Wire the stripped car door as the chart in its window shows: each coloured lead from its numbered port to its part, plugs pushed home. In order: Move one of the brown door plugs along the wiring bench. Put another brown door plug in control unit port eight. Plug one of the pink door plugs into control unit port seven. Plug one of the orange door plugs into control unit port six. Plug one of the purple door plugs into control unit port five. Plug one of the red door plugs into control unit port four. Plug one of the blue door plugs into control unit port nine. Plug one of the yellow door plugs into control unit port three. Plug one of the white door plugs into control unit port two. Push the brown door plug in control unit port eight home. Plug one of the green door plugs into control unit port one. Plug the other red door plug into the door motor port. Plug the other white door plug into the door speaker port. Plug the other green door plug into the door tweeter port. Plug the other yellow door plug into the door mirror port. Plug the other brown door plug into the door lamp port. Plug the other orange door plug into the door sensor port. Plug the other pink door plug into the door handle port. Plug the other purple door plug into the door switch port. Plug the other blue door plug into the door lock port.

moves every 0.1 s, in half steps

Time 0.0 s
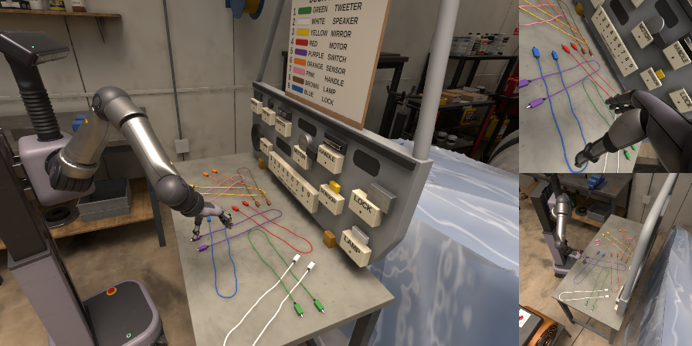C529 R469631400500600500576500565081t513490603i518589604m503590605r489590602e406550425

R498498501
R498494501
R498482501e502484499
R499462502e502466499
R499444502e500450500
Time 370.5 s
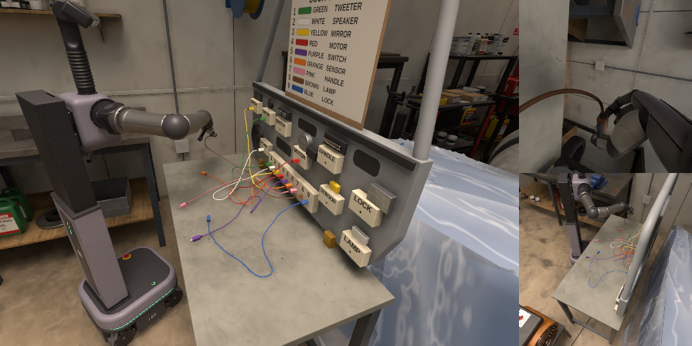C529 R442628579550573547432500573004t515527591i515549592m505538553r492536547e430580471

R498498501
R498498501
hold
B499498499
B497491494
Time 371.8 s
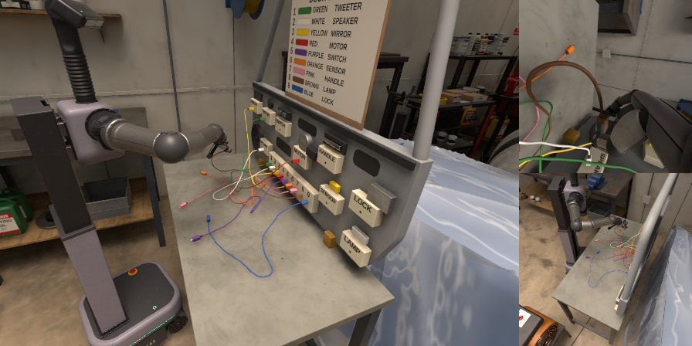C529 R469628527557573538444500583004t515527591i515549592m505538553r492536547e440580422

B474434459
B475436460
B476439461
B478443464
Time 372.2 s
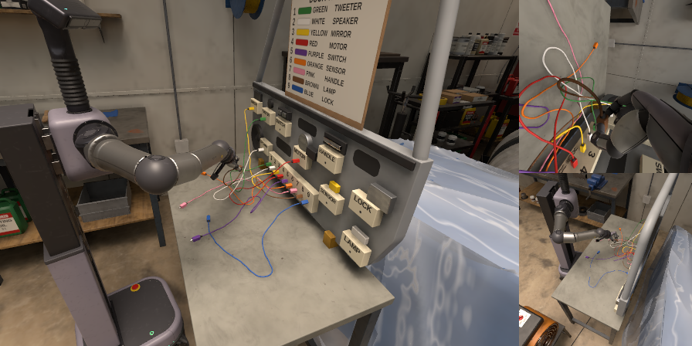C529 R484628484561573532454500589004t515527591i515549592m505538553r492536547e443580383

B480449468
B483457473
B487466478
B491475485
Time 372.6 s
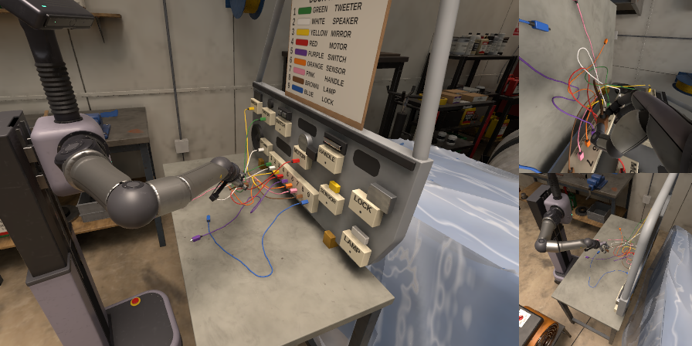C529 R491627453563573527461500592004t515527591i515549592m505538553r492536547e442580357

B495485491
B500493496
B507490494
B516479488
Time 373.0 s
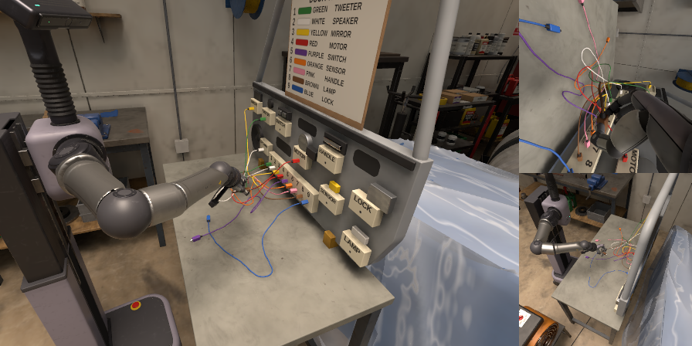C529 R493627447564573525463501593004t516527591i515549592m505538553r492536547e443580350

B525465481
B531456476
B533452474
B533453474
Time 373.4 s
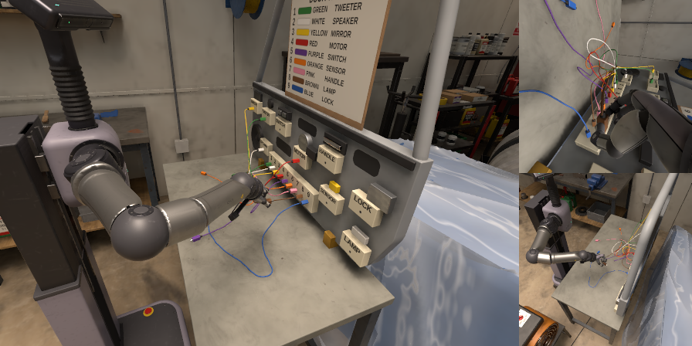C529 R514628428565573521469500595004t516527591i515549592m505538553r492536547e456580336

B529458477
B523468482
B514480489
hold
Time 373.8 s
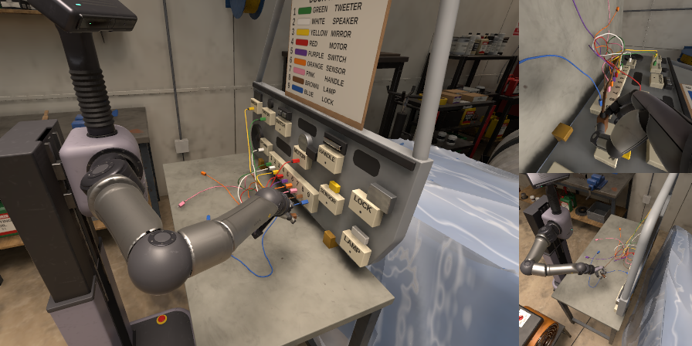C529 R530628412566573517474500597004t516527591i515549593m505538553r492536547e467580324

hold
hold
hold
hold
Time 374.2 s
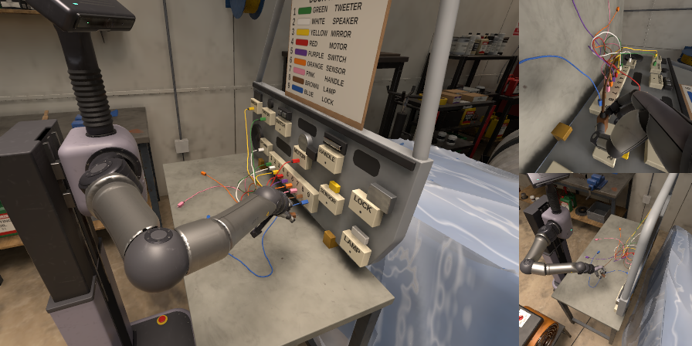C529 R528627413566573517474501597004t516527591i515549592m505538553r492536547e466580323

hold
hold
hold
R507506496496498499500
